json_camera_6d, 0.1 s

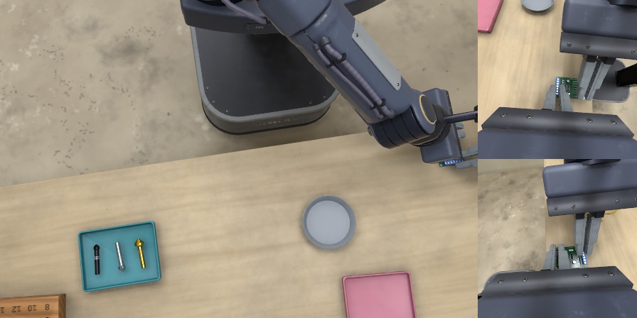R 379 -49 774, 69 3 72, 13 98 -17, 5. L 390 1 769, -56 22 80, -15 -97 17, 7. Camera 777, 1 -17 -99
{"right": {"position": [0.379, -0.049, 0.774], "rotation": [0.707, -0.212, -0.675, 0.135, 0.977, -0.166], "gripper": 0.005}, "left": {"position": [0.390, 0.001, 0.769], "rotation": [-0.814, 0.020, -0.581, -0.146, -0.975, 0.170], "gripper": 0.007}}

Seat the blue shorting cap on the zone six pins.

{"right": {"position": [0.379, -0.048, 0.778], "rotation": [0.709, -0.212, -0.673, 0.133, 0.977, -0.168], "gripper": 0.004}, "left": {"position": [0.390, 0.001, 0.770], "rotation": [-0.815, 0.021, -0.579, -0.146, -0.975, 0.170], "gripper": 0.000}}
